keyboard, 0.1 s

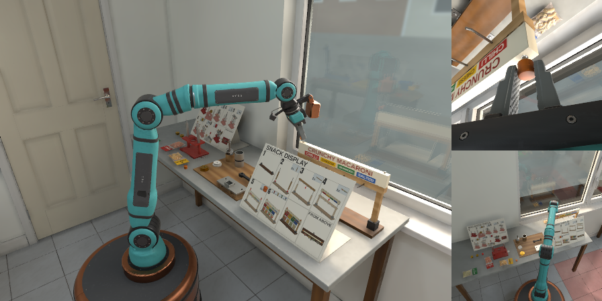R 321 492 1204, 41 91 5, -12 0 99, 19. Base. Camera 779, -1 42 91, 100 2 0

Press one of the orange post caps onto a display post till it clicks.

> f2 x19
